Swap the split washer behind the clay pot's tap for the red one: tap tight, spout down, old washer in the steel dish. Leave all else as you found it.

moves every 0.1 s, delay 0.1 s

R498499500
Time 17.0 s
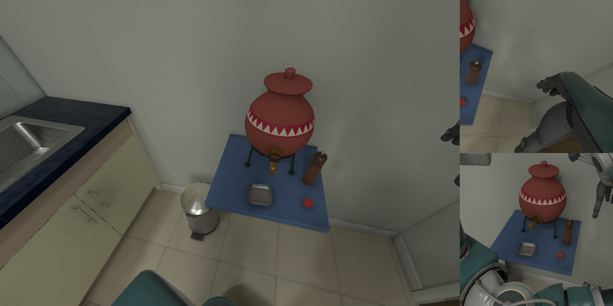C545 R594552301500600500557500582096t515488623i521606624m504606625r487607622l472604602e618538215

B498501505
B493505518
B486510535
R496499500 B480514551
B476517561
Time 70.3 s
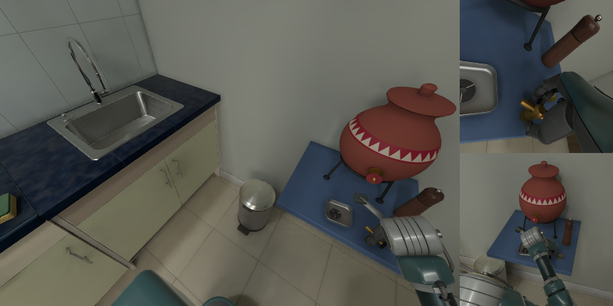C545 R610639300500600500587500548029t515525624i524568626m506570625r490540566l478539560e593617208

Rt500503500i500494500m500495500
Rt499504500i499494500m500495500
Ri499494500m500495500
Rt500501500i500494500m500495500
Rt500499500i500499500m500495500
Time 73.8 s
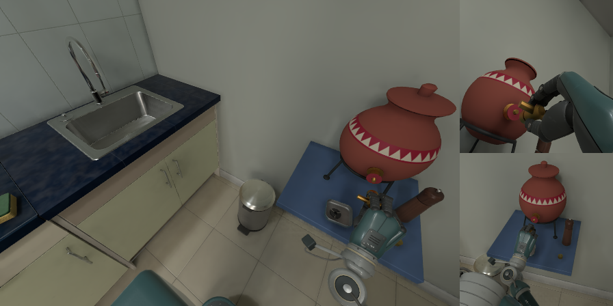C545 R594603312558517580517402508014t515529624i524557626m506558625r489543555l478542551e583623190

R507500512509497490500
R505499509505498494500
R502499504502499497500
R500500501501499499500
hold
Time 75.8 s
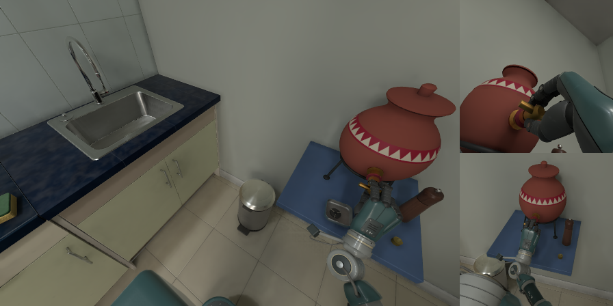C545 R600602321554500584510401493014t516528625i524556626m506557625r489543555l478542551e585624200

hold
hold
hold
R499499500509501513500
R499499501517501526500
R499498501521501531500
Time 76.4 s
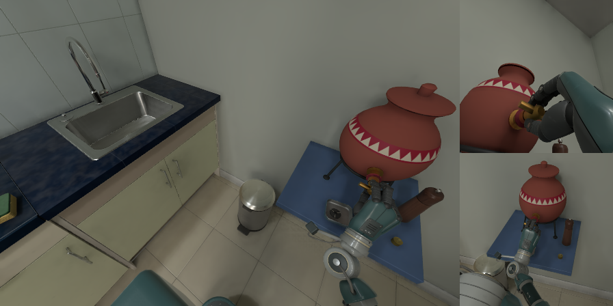C545 R600602321555500584523404485014t515528624i524556626m507558625r489543555l478542551e583625201

R499498501521500531500
R499498501521500531500
R499498501520500529500
R498498501513500519500
Rt506519495m499493497
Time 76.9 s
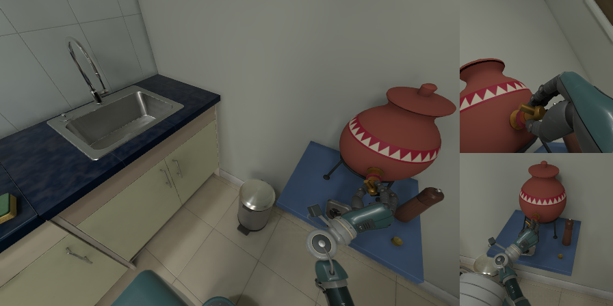C545 R600603321555499584567440456014t513528624i524555625m507558625r489543555l478542551e567634210

hold
R498498501500500500500
hold
R499499500
hold
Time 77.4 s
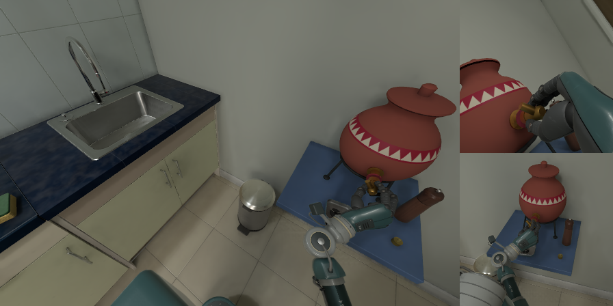C545 R600603321555500584569443455013t513529624i524556626m506558625r489543555l478542551e565634211

hold
R498500500t505514496i498493497m500495498
Rt502505499i499498499m500498499
Rt500499500i500501500m500501500
Rt499498500m500501500
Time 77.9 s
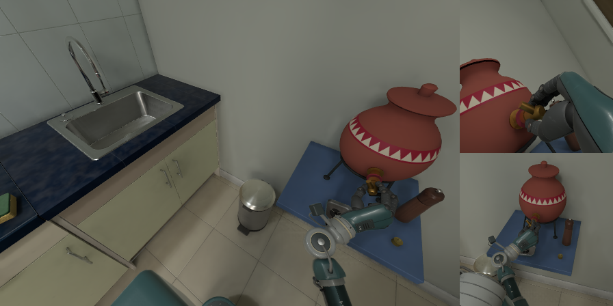C545 R600603320555500584568443455017t514527625i524558626m506559626r489543555l478542551e565634211

Rt500498500i500501500m500502500
Rt500498500i500502500m500502500
R499499500t500495500i500507500m500507500r500499501l500499501
Rt501491500i500516499m500514500r500499502
Rt501487500i500518500m500516500r500498506l501498505
Rt501485500i500519500m500517500r500499504l501499504
Ri500512500r500499507l501499506
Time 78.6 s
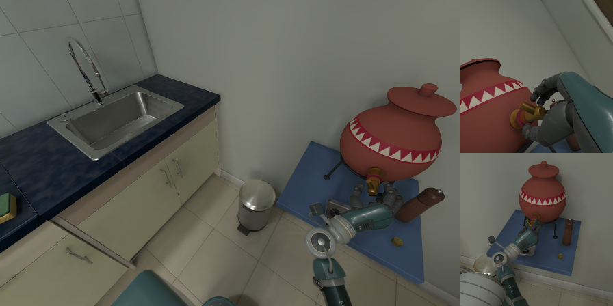C545 R600603321555500584569443455045t514516625i524575626m506576626r490541559l478540554e565634211

Rt500496500
Rr500499504l501499503
hold
Rr500500501l500500501
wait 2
R495499495
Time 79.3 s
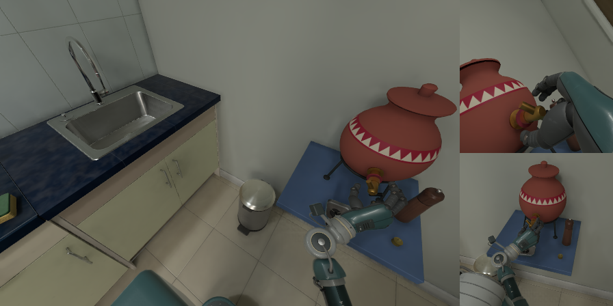C545 R600603320555500584569443455060t514509625i524584626m506584626r490540566l478539559e565634211

R491496492500500499500t501500500
R491490492497501495500
R494484494495503491500
R499478495496502493500e511496498
R505475494
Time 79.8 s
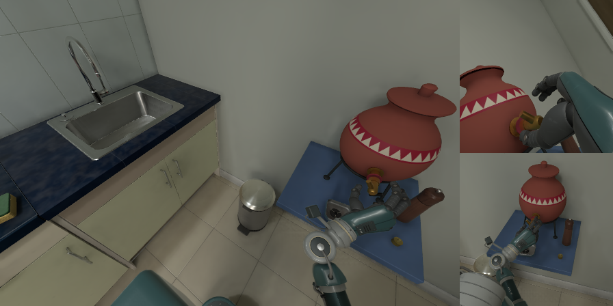C545 R598598317557499582563435456060t515509625i524584626m506584626r490540566l478539560e566634209

R513478491500500499500
R517485487
R519496485t500502500
R519507486
R514517490
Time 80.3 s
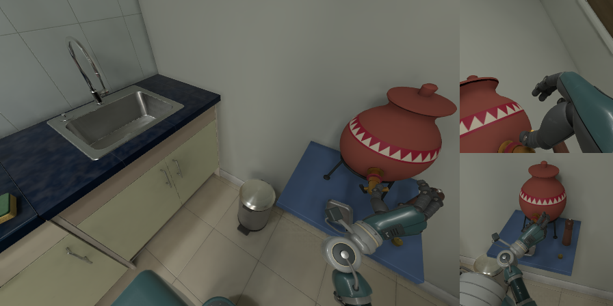C545 R606591311557499582562434457062t516508625i524584626m506584626r490540566l478539560e572632204

R507524495
R498525501
R489522507t499500499
R482515512
R479506514
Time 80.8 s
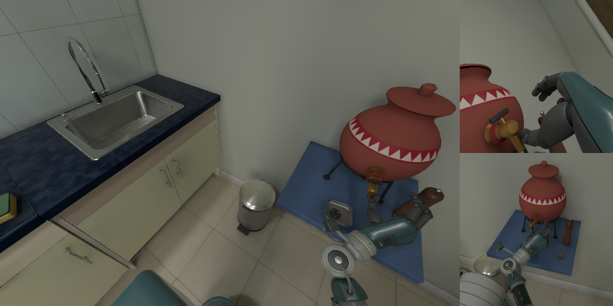C545 R606603312557499582562434457058t515511624i524584626m506584626r490540566l478539560e571632201

R479494514
R481484512t500497500e495502515
R488477507
R497474501t501497501
R507476495
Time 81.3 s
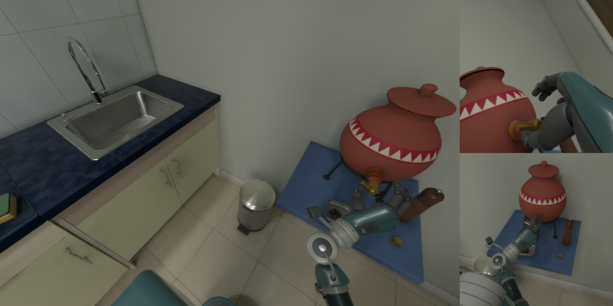C545 R598597317557499582562434457060t514509624i524584626m506584626r490540566l478539560e567634208

R513480490
R518490486t502502501
R520501485t502503500
R517512487
R512520491t500504500
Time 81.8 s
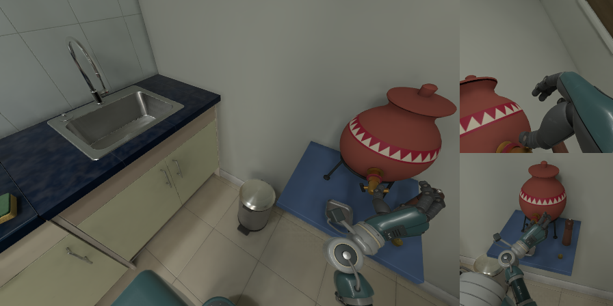C545 R606591312557499582562434457063t516507625i524584626m506584626r490540566l478539560e571632204

R503525498t499502500
R494525504e497502500
R486519509
R481511513t498499500
R478501515t499498500
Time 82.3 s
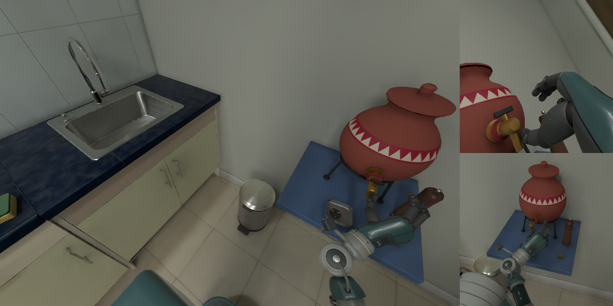C545 R606603312557499582562434456058t516512625i524584626m506584626r490540566l478539560e571632202

R479490514
R485481510t500497500
R492475505
R501474498t501497500
R509477492
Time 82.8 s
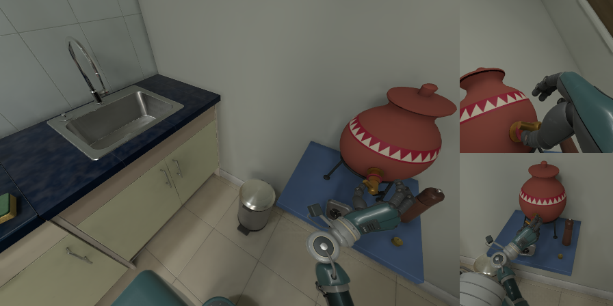C545 R599596317557499582562434457061t513509625i524584626m506584626r490540566l478539560e566634209

R516485487
R519495485t502502500
R519506486t502503499
R516516489e510494484
R508523494t500503500
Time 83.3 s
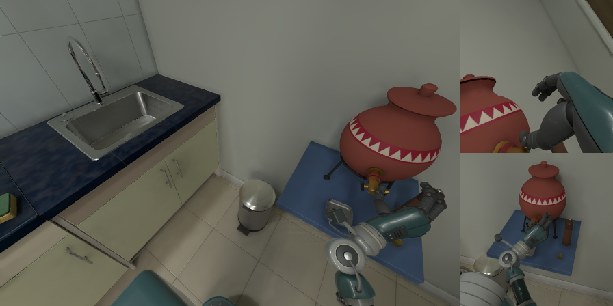C545 R608593311557499582562435457061t517508624i524584626m506584626r490540566l478539560e571632203

R500524499t499501500
R497516501t498500500
hold
Rt498499500
hold
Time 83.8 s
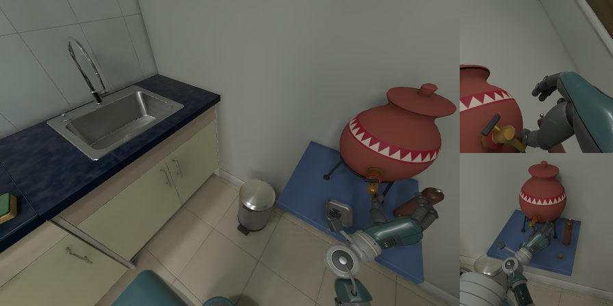C545 R609601310557499582562434456059t516511624i524584626m506584626r490540566l478539560e571632200

hold
R497501501t499499501
R496503502t500498501
R496504502
R496504502t500498500
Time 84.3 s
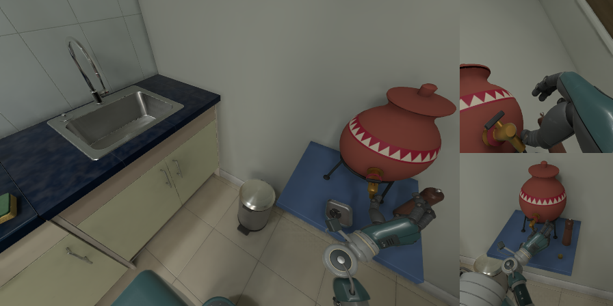C545 R608601311557499582562434456059t515510625i524584626m506584626r490540566l478539560e571632201

R495504503
R494503503
R494502503
R494502503
R494502503t501496500
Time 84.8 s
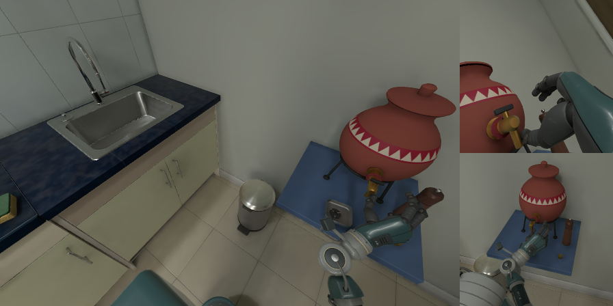C545 R606603312557499582562434456058t514512625i524584626m506584626r490540566l478539560e569633202

R494501504
R494501504t501494500
R493501504t502493499
R493500504
R492499505t503491500
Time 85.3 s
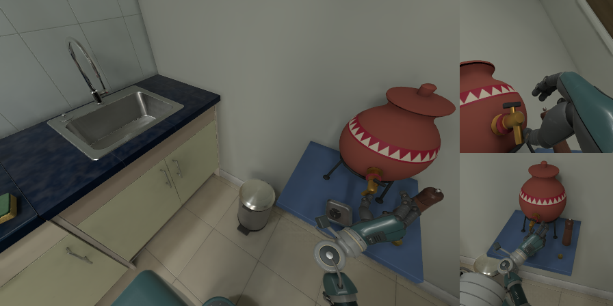C545 R604604314557499582561434456055t512514624i524584626m506584626r490540566l478539560e568633204

R492499505t505489500
R493499504t507487500
Rt509485500
Rt510483501
R494500503t512482501
R498500500500500500500t513481501 B500500500
R498501501500499501500t515480500
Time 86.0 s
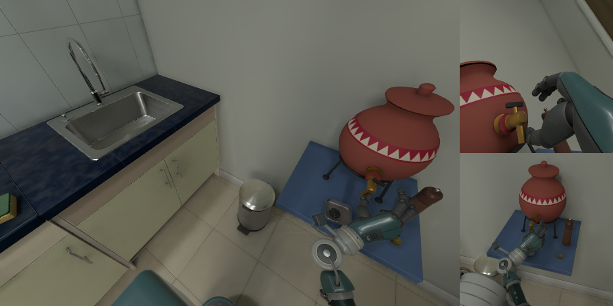C545 R603604315558499582561434456054t509516624i524584626m506584626r490540566l478539560e567634205

R497500502t514480499
R495500503501499501500t513480498
Rt514480498
Rt514480498
R496500503
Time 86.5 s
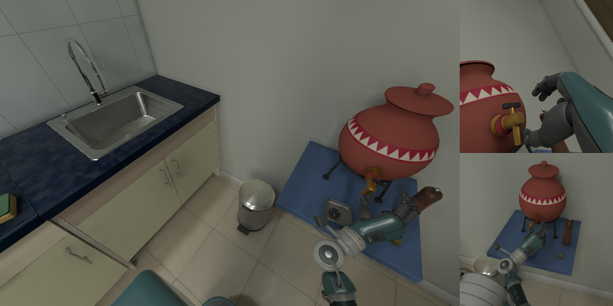C545 R604604314558499581560433456058t513512624i524584626m506584626r490540566l478539560e567634205

R502498497501498501500t514480498
R504497489t514480497
R491497474t512484497
R476496462t510490497
R470493455t500505500
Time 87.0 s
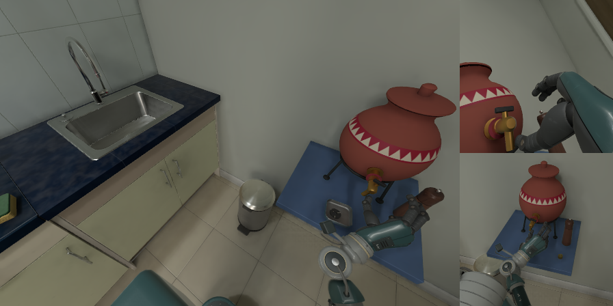C545 R606603310557499582561434457069t519500624i524584626m506584626r490540566l478539560e568632198

R473491456t492513502
R477490460t490514502e496490464
R481490468e499490471
R489493482t495505501
R496497494
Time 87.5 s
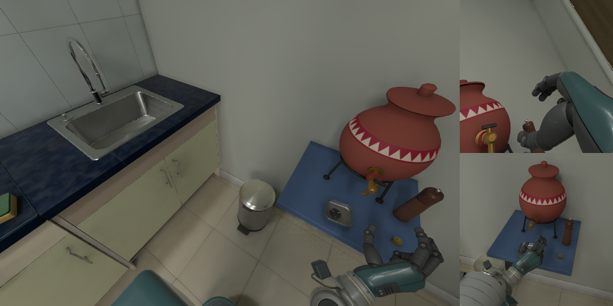C545 R592599287556499583562434457062t518507624i524584626m506584626r490540566l478539560e565629179

Rt498501500
hold
hold
hold
hold
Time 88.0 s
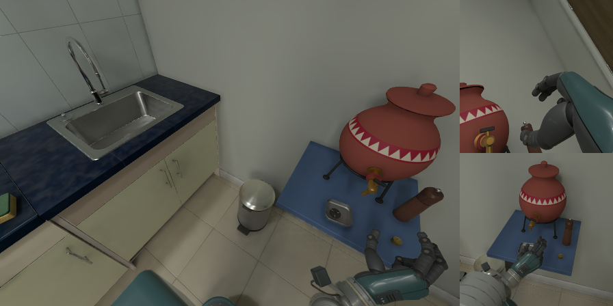C545 R591599286557499582562434457060t515509624i524584626m506584626r490540566l478539560e565628177

hold
hold
hold
hold
hold
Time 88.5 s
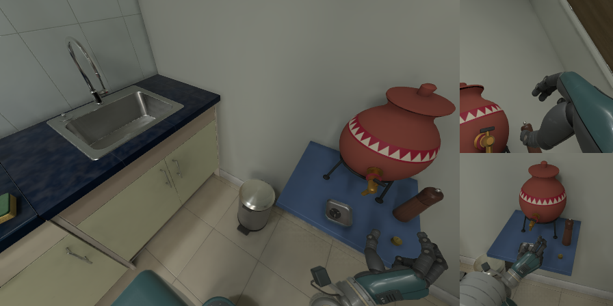C545 R591599286557499582562434457060t515509624i524584626m506584626r490540566l478539560e565628177

done
